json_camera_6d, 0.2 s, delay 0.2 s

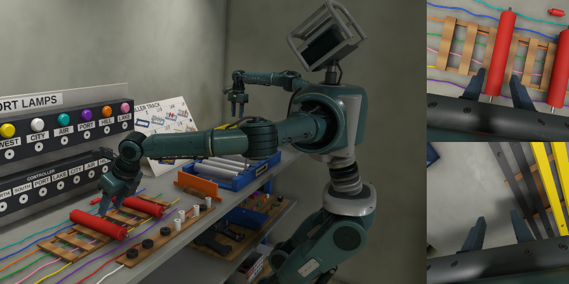R 128 -144 2015, -3 96 27, -68 -22 70, 44. L -278 176 1009, -41 79 45, 51 -21 83, 44. Base. Camera 1365, 4 -96 -27
{"right": {"position": [0.128, -0.144, 2.015], "rotation": [-0.733, 0.157, -0.662, -0.679, -0.218, 0.701], "gripper": 0.044}, "left": {"position": [-0.278, 0.176, 1.009], "rotation": [-0.756, -0.571, 0.322, 0.514, -0.212, 0.831], "gripper": 0.044}, "base": [0.000, 0.000, 0.000]}

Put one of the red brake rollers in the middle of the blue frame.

{"right": {"position": [0.128, -0.144, 2.014], "rotation": [-0.733, 0.157, -0.662, -0.680, -0.218, 0.701], "gripper": 0.044}, "left": {"position": [-0.289, 0.188, 1.019], "rotation": [-0.756, -0.571, 0.321, 0.513, -0.211, 0.832], "gripper": 0.044}, "base": [0.000, 0.000, 0.000]}
